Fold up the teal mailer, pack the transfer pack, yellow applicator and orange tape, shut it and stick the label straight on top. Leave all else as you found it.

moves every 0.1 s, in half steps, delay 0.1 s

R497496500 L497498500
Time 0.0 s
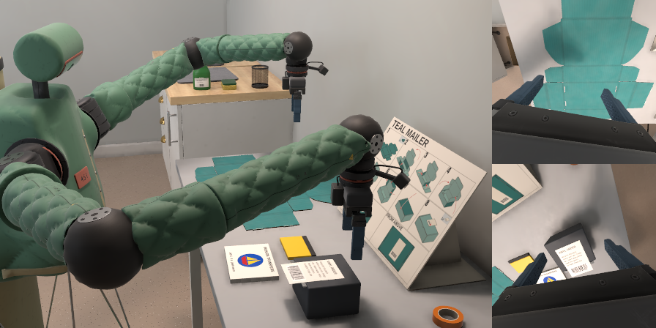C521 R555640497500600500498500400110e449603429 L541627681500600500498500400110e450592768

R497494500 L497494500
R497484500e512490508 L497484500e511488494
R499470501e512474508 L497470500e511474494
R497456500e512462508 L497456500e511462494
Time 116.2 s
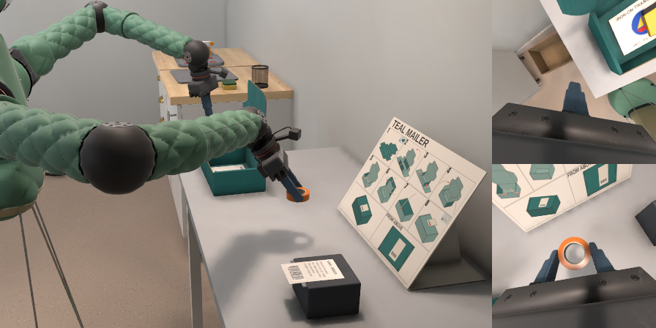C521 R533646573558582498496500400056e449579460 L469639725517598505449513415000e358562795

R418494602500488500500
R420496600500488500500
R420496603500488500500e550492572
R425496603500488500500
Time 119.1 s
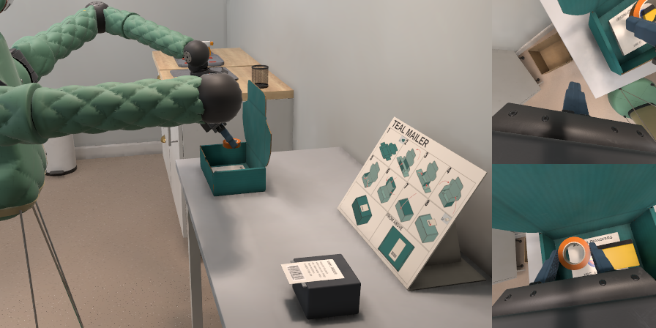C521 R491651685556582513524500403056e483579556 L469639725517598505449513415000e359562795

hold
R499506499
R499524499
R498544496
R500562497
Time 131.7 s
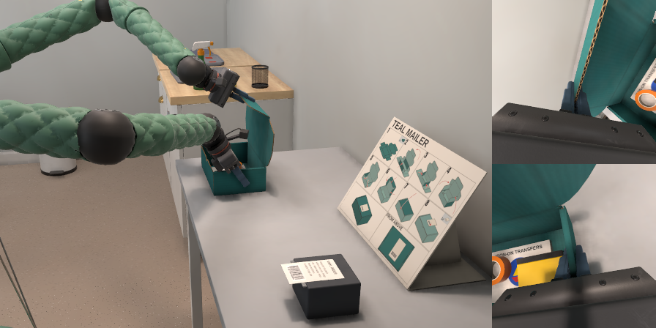C521 R502669643553584512522500403009e428590522 L507617683587545519456589489003e376548759

L507510507517498439500
L507510507515496440500e539586479
L507508507515496443500e540578469
L506506505514496450500e537570466
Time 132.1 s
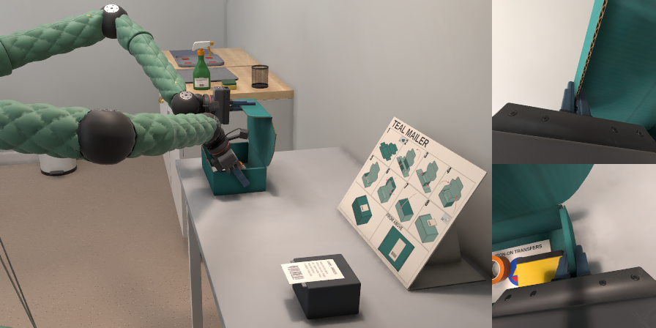C521 R502669643553584512522500403009e428590522 L508619684598500521501600499002e381563759

L493502502509496467500
L480496501502496489500
L472494498497496509500
L472492498496498519500
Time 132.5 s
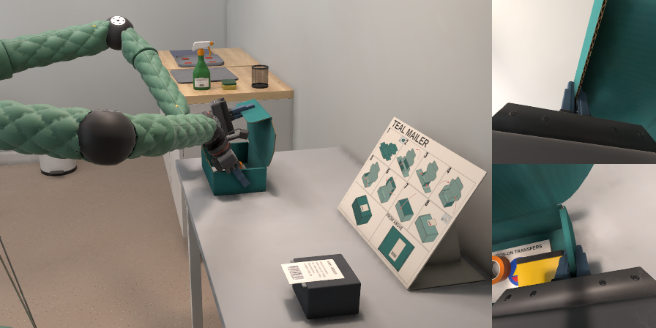C521 R502669643553584512522500403009e428590522 L507620683595475521524597505002e384571757

L482494499498498514500
hold
hold
L500498503
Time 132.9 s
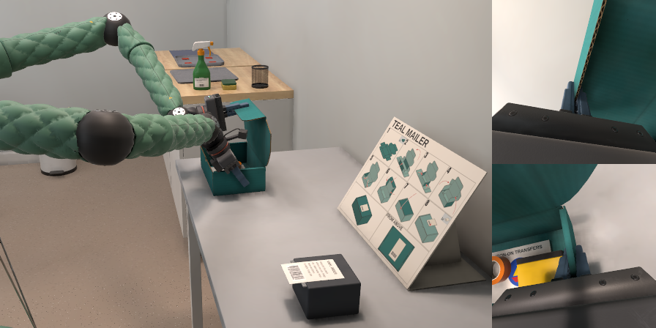C521 R502669643554583513523500403009e427591522 L504619683596485522515599504002e382568759

hold
hold
R497496500501500499536 L497496503500500500540
L497496503500500500540
L499496501500500500540
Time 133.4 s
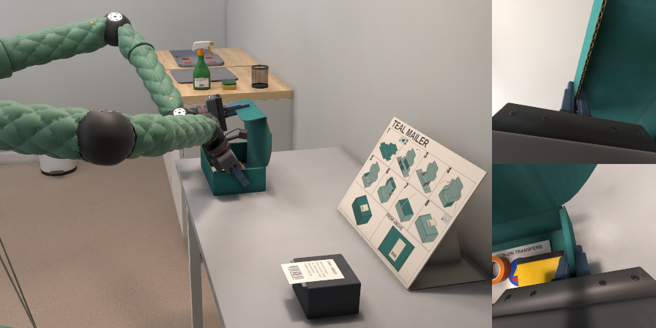C521 R502669643554583513523500403009e427591522 L504620683596485522515599504002e382568759

L497498500500500500522
hold
hold
hold
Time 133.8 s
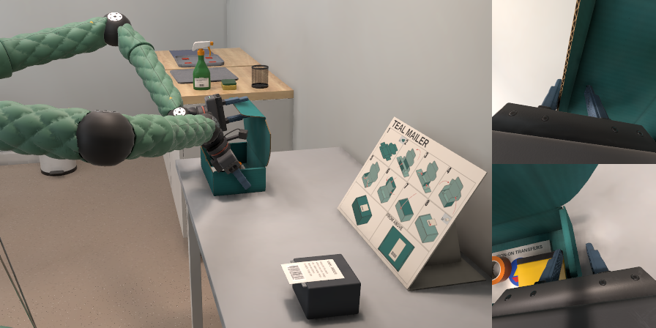C521 R502669643554583513523501403045e427591521 L504620683596485522515599503045e382568760

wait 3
L492498500
L479498496e505504494
L462500491500500503500e501500499
L444500489499500504500e497500503
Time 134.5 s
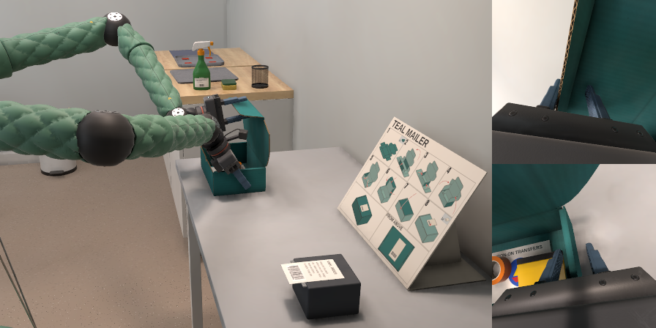C521 R502669643554583513523501403045e427591521 L502620683596485522515599503046e381568760

R494484500e506496514 L439504489499500507500
R490460499 L447500492497500506500
R486434495 L456496503495500509500
R480418489 L465494522492504514500
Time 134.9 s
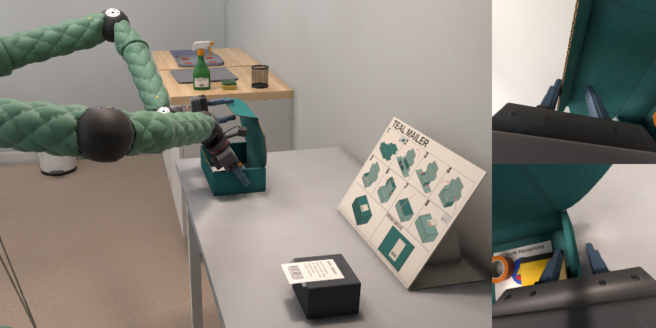C521 R501665643554583513523501403045e427588521 L491620680597489522510599502045e379565763

R484414488503508506500 L470486543487508526500
R488426489510524518500 L465484558478510537500e427468569
R497436483518540531500 L462484561473514546500e413458572
R502440474525552540500 L462484561470516552500e407454569
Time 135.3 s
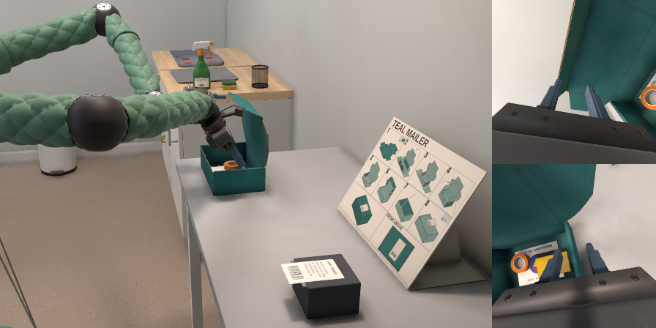C521 R498649640551585512515505401045e425581517 L484619688598510518492599492045e367560775

R508442469530558544500 L466484556471516555500e414448554
R509450470530558544500 L475488550470514552500e430444533
R508460474525552540500 L483492544473514546500e448444514
R508466477522546535500 L494492538477512542500e469446498
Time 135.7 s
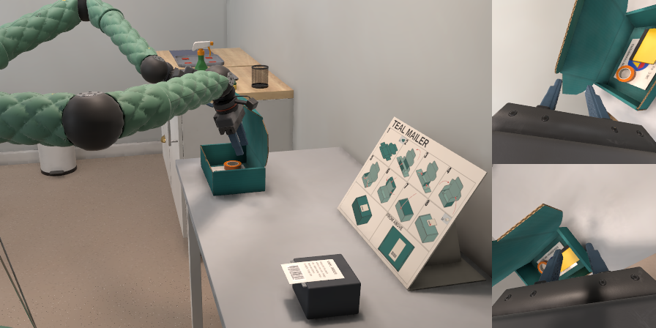C521 R499638635527595515470523407045e424580514 L477617700588548501454585475045e348548787

R506470479521542531500 L503496538480510536500e487466493
R505468480519538529500 L507498534481510535500e500498500
R505468480521540531500 L512502534480510536500e512534508
R505468480521540531500 L519504529480510536500e530568509
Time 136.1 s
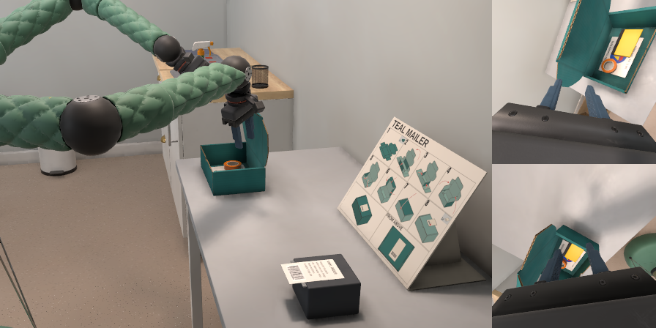C521 R501631630510597524437525426045e424582512 L478616708571569485431565468045e340541789

R508468480521540531500 L526506528480510536500e540586507
R522462482522546535500 L536510529476512540500e559590493
R536460485525554540500 L548514531473514546500e580582471
R547472497524548536500 L552516530473514546500e591570453
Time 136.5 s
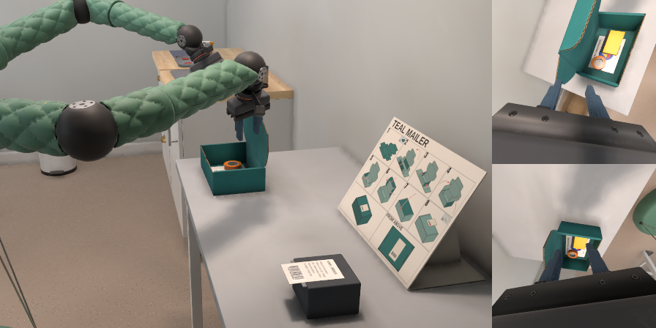C521 R504624626497592538413516453045e423584509 L484618715549582469414538466045e345555791

R548490510519534526500 L549514524477512539500e592560443
R544500520512520514500 L536508520484508526500e575546450
R539502523 L522504512492506514500
R523498516 L507498507497502506500
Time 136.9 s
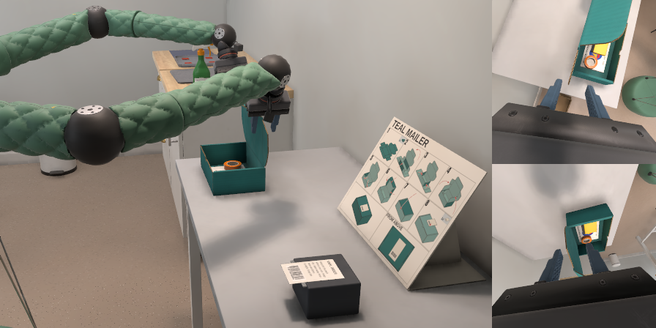C521 R515622628490585552402501480045e425587515 L495622721521585452405506470045e360566783

R507494507 L500496503499500501500
L497494500
hold
R499500499
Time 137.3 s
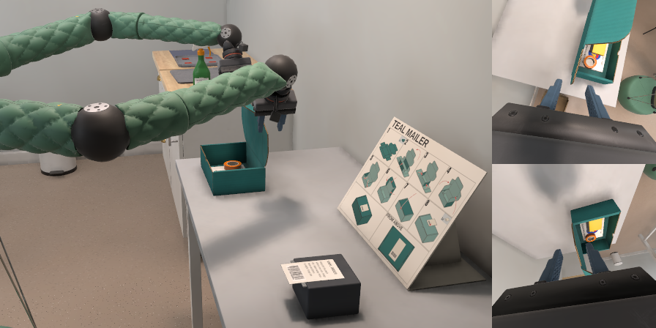C521 R518622630491585552402502481045e426587518 L496622722518585450404503471045e362567782

hold
L499498499
L497496497
R497496497
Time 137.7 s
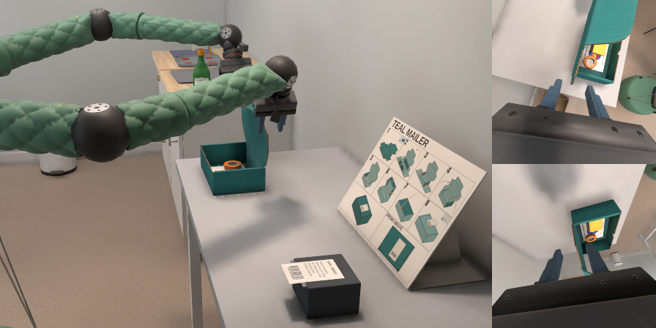C521 R518622630491585552402502481045e426587518 L496622722518585450404503471045e362567781

hold
hold
hold
R490510510500504500500 L500510494501504499500
R484524520501506499500 L501524487501506496500
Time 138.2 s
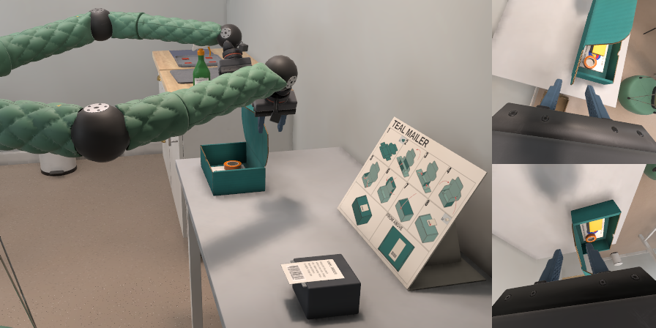C521 R518622630491585552402502481045e426587518 L496622722518585450404503471045e362567781

R487534523500504497500 L505534480500506497500
R491534524 L505536477e533526474
R494536524500502500500e511518532 L506536476
R495532520 L505530480
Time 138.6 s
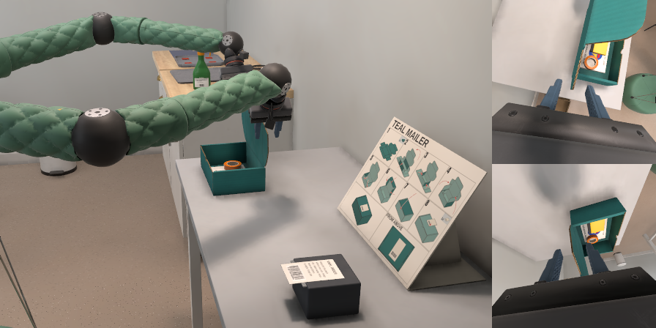C521 R516629635494585553401503484045e426590519 L497629719517585450403505475045e365570780

R496514513 L501516487
R496504504 L497504494
hold
hold
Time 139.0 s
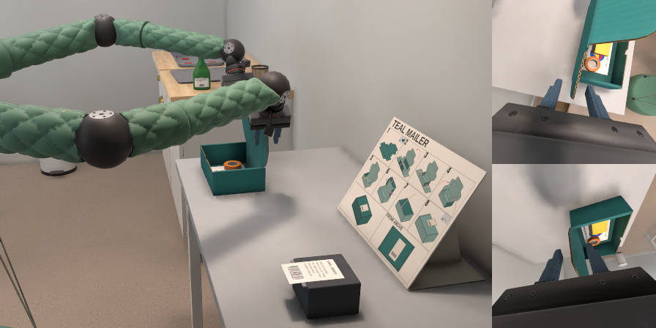C521 R516634638494585553401502484045e427591520 L498634716517585450403505475045e366572779

R497496500
hold
R497496500
R497494500
hold
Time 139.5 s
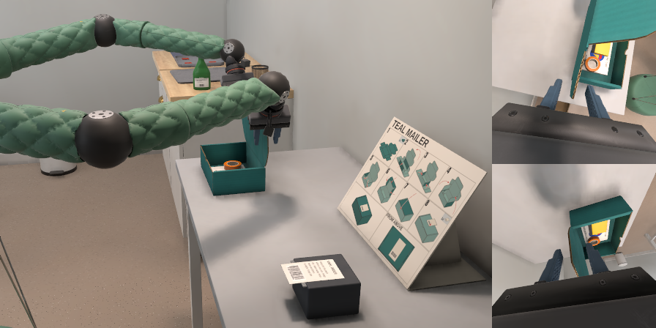C521 R516634638494585553401502484045e427591520 L498634716517585450403505475045e366572779

hold
hold
R497496497500500500460 L497496500500500500460
R497496497500500500460 L497496500500500500460
R499496499500500500460 L497496500501500499460
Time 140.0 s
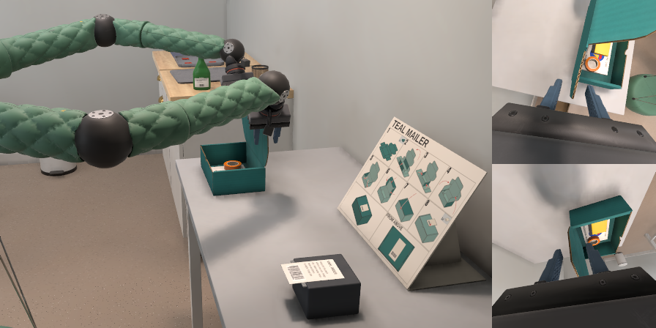C521 R516633638494585553401502484041e427591520 L498633716517585450403505475045e366572779

R497496500500500500480 L499498499501500499463
L499498499500500500500
hold
hold
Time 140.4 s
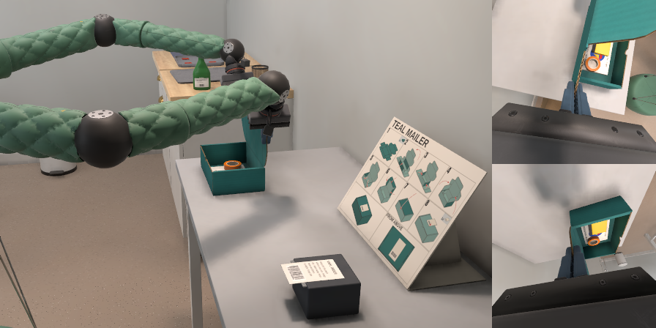C521 R516633637494585553401503484002e427591520 L498633716517585450403505475003e366572779

L499498499
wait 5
R497498500500504500500 L496498499500496497500
R494498500500510500500 L494498497500490497500
R487498499500524500500 L489498495499476499500
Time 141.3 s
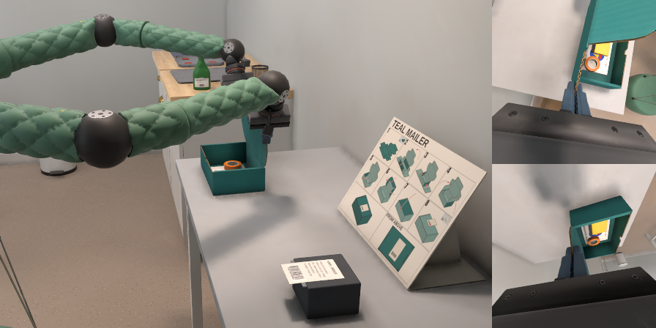C521 R516633637494585553401503485002e427591520 L498633716517585450404504474002e366572779

R482498499501538501500 L484498493499460499500
R476498502501548501500 L480498489497450497500e479474513
R475498504501554501500 L477500487497444497500e480454506
R473500505501556501500 L478500482497442497500
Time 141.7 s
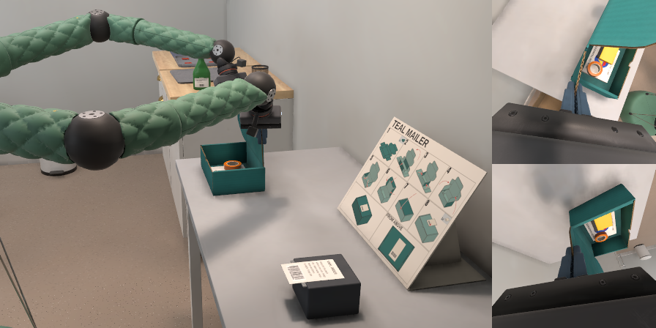C521 R513633637508584553401503511002e424589512 L495634715531584455414505450002e360567783

R475500506501556501500 L481500482498442496500
R476500508501556501500 L482500481498444496500e509430467
R479500511501552501500 L485500481499448499500e517422453
R481502512501550501500 L487502479499450499500
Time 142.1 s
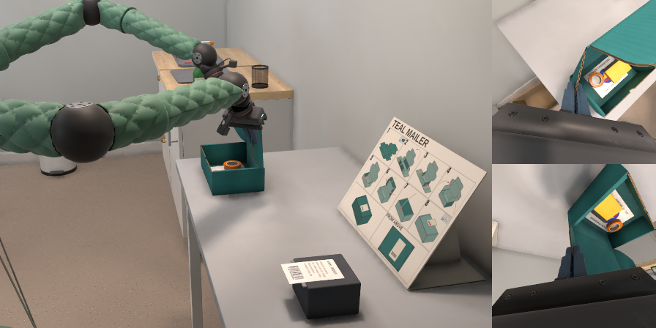C521 R508634639531583547414503550002e421582506 L491634711549582471443505418002e355551782

R482502513501548501500 L488502481498452496500e528450450
R481502515501548501500 L488504478498452496500e530496471
R481502518501550501500 L491504478498448496500e531540493
R481504520503552500500 L492506476497446494500e537574505
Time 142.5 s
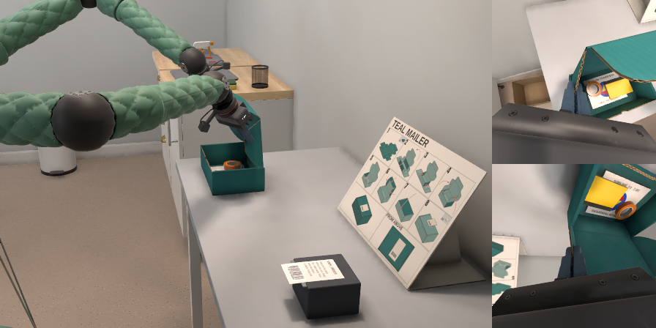C521 R504634641547581535438502578002e422577509 L489634707559580489477504403002e357538774

R481506520503554500500 L492506476494446492500e542580499
R479508519504550498500 L492508476495452490500e543554483
R479512513506538497500 L489512479498462484500
R475520504505522491500 L483520484501476476500
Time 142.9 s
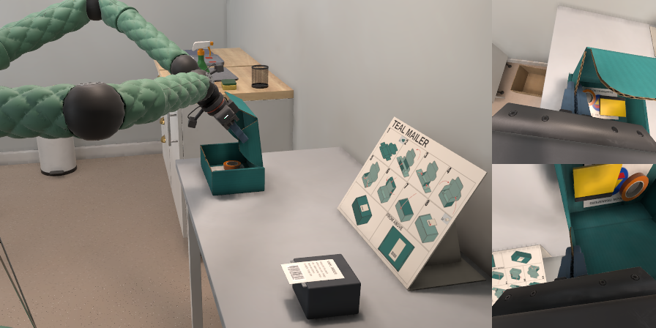C521 R500635645560579516473501596002e425575517 L487635702564576512517501401002e363548775

R467532497507508481500 L471534487506490464500
R463546493505502474500 L466546490510498454500e515572514
R464556491506500470500 L467558491513502449500e519590512
R473556494505500472500 L474558495513502452500e523596505
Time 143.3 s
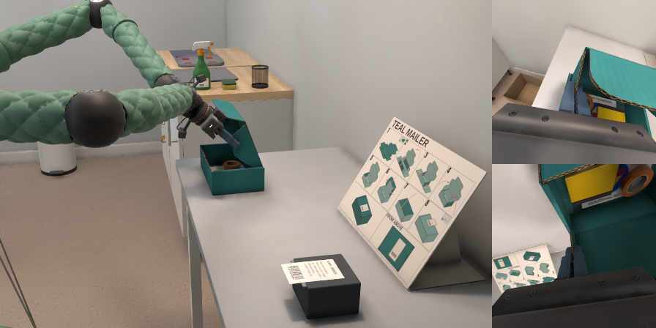C521 R494640645573567514483498598003e425580516 L482640700581555522528498404003e364557777

R481548496504500479500 L483550495510502463500e521584501
R489534498501500487500 L493536496505500477500e520558494
L497520497503500491500e515528490
hold
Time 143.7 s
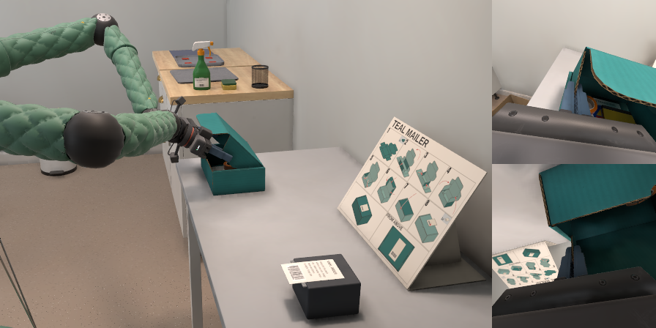C521 R490649644584551517482497598003e425590514 L478648699593526525527496404003e367572778

hold
hold
R499500499497502503533
hold
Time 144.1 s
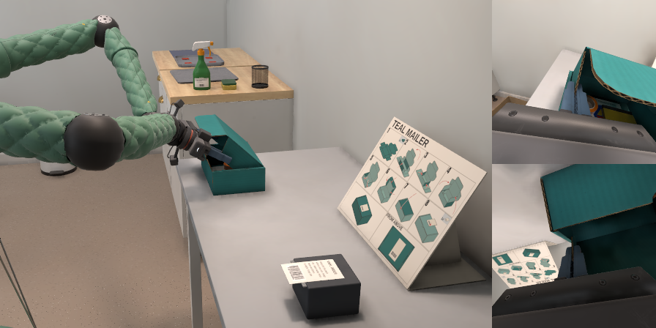C521 R490650644584551517482497598002e425590514 L477649699594524525527496404002e367573778

hold
hold
L500502500
hold
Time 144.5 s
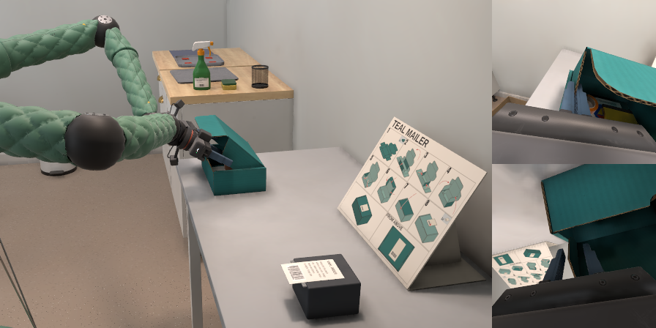C521 R490651644584552516482498598035e425590514 L478650698594525525526496404002e367573778

hold
hold
R494496500
R489490498
R477482495
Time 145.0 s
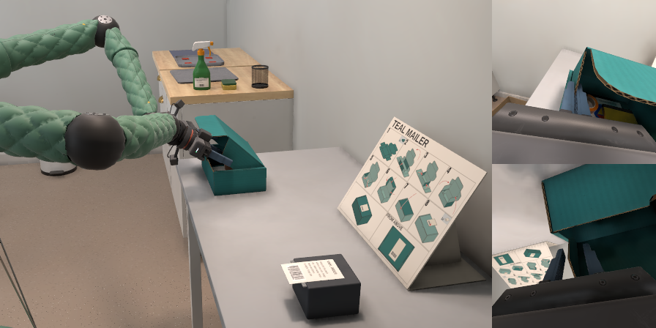C521 R489651644584552516482498598035e425590514 L478650698594525525526496404002e367573778

R456470491e497486492
R447466483e494482486
R464472474
R489482459
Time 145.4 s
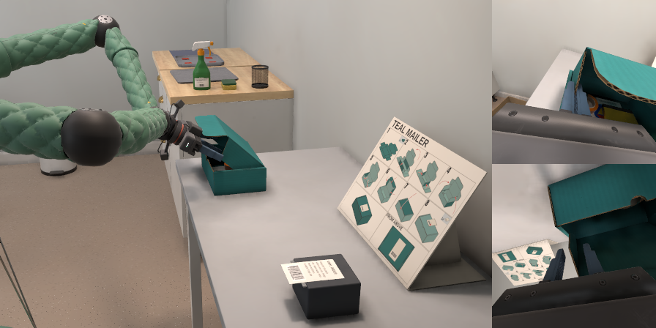C521 R482645642584552516482498598035e423587511 L478650698594525524526496404002e368572778

R509486437500500503500
R529486423499500507500e468490437
R547484429496498516500e475478457
R571484451495498526500e490470488
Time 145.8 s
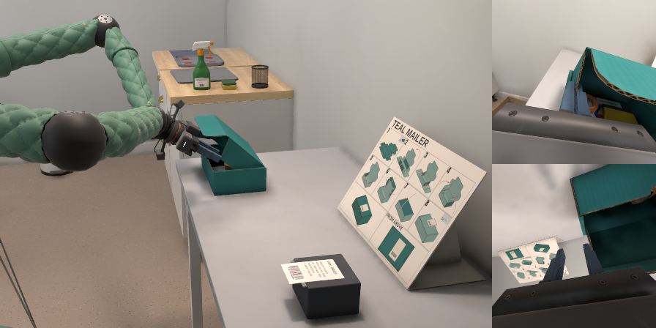C521 R483643630582554516482498598035e418585500 L477650698594525525526496404002e367573778

R593484486493498534500e514468529
R605488514490498543500e535466571
R610488529489498547500e545472598
R606488534489498547500e549486615
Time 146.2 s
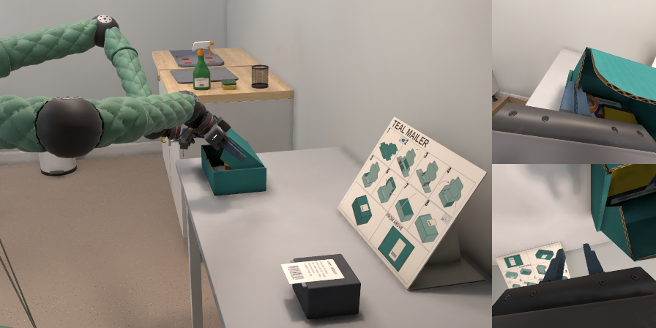C521 R502640625567573514481499598035e419577502 L478650698594525525526497404002e367573778

R604488535490500548500e552500634
R595492542490500546500
R578504557490498540500
R550516572491498533500
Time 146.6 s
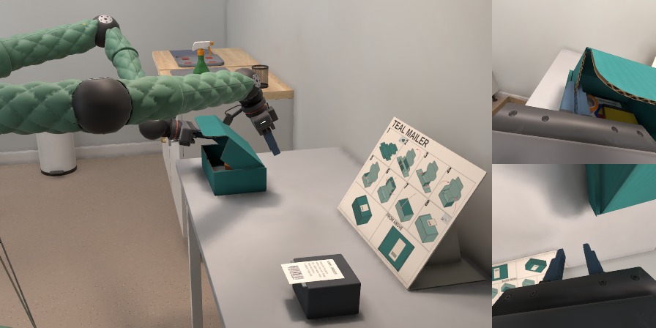C521 R525639632537593508481499598035e428575527 L478650698594525525526496404002e367573778

R518526580494500524500
R493532584496500516500
R476540590
R466554594
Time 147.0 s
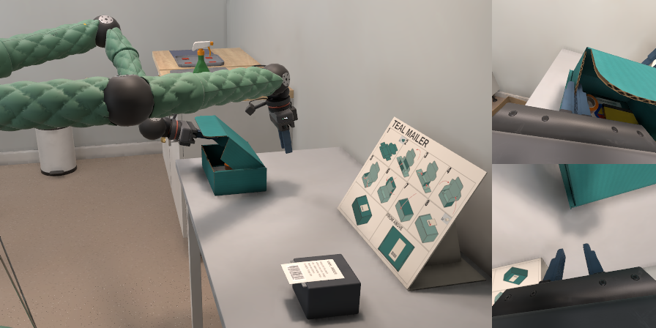C521 R532644649518598504480500598035e433579554 L478650698594524524526497403002e368573778

R462572585
R462578566
R464572541
R471550516
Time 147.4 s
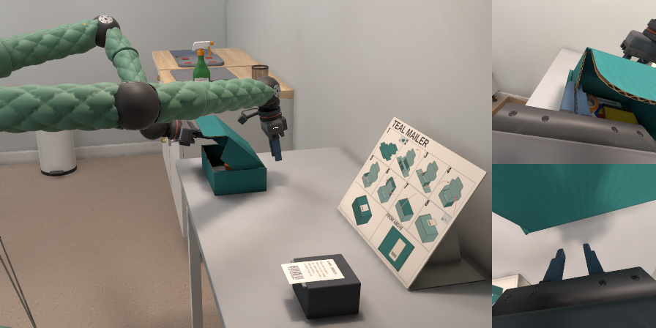C521 R525659667517599503480500598035e434587567 L478650698594525524526497403002e367572778

R473528499
R470514494
R470508491
R476506494
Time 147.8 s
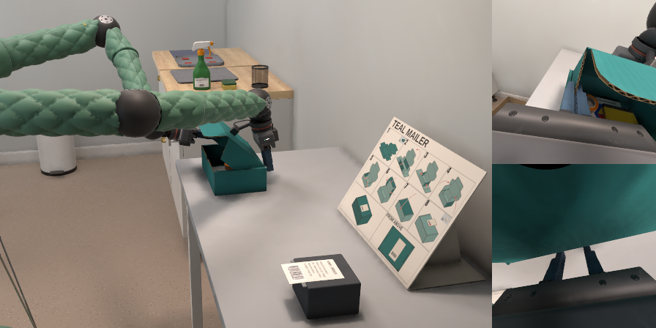C521 R519667669517598503480500598035e434590566 L478650698594525524526497403002e367572778

Re499508513
R494500497
hold
hold
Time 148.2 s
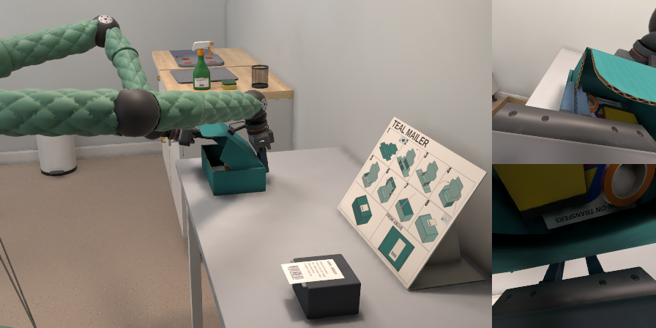C521 R516668669517598503480500598035e434589564 L477650699594525524525496403002e367573778

L500500500500498500518
hold
L500498500500498503500
hold
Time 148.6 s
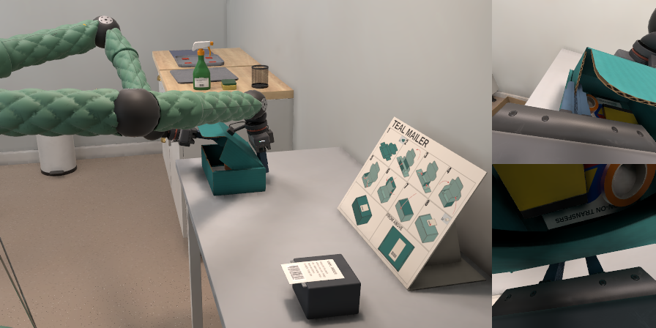C521 R516668668517599503480500598035e434589564 L477650699594524524526496403008e367573778

hold
L499496499
hold
hold
L494496497
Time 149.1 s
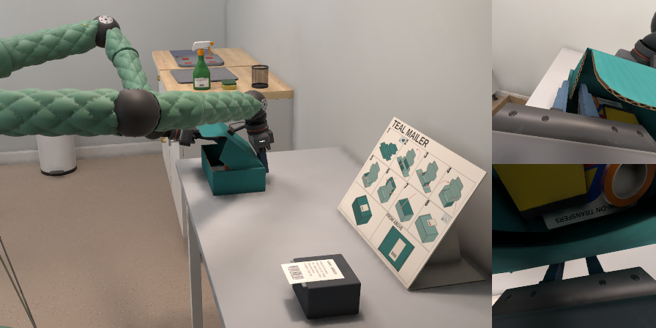C521 R516668668517599503480500598035e434589564 L478650699593526525526496404020e367573778

L483492495
L466488490
L446482485e493500507
L433476484e489490509
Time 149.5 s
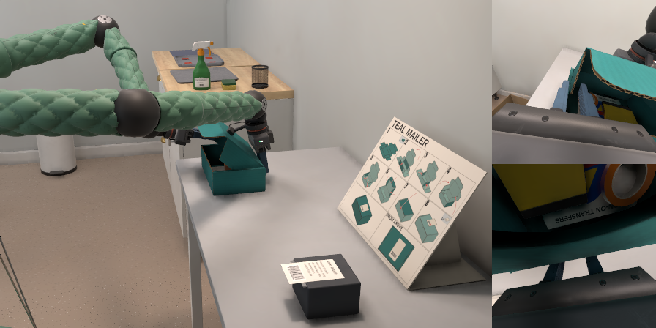C521 R516668668517599503480500598035e434589564 L473649698593526525526496404020e366573779

L430468492500502506500e478482515
L432460496499502510500e469474521
L443446490498502514500e471462516
L464436474496502519500e484452502
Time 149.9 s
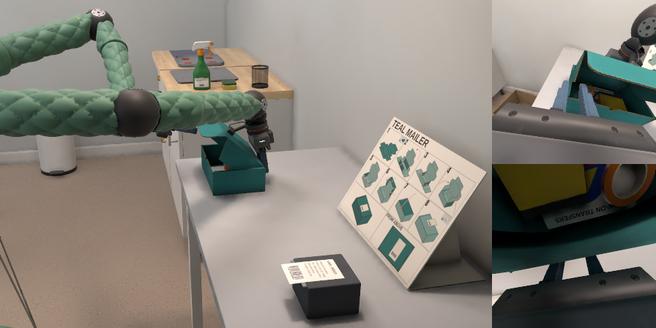C521 R516668668517599503480500598035e434589564 L458642696592530523525497403020e360567783

L503426450496504524500e509436473
L536422430498504528500e532430448
L551420419495504531500e542430432
L551432416494504530500e545442429
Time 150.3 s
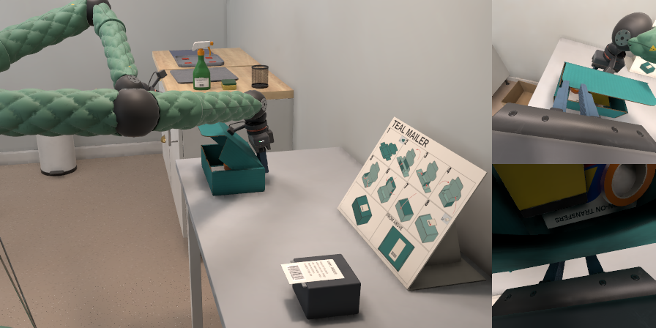C521 R516668668517599503480500598035e434590564 L461627685586547520523499403020e360553779

L546456414495504526500e553462426
L533488418498504520500e559488429
L521512434499502513500e552508445
L510520454499502507500e540518461
